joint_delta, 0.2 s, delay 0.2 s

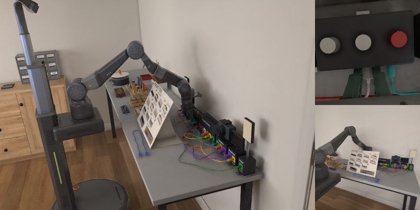R joints 16 67 56 2 46 -14, 705 -252 847, 18 -3 -98, -7 -100 1, 16. Torso joints 513. Base. Camera -17 -1761 1619, 29 88 -37, 94 -34 -7

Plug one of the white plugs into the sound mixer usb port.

R502487528504465495484 B501500501
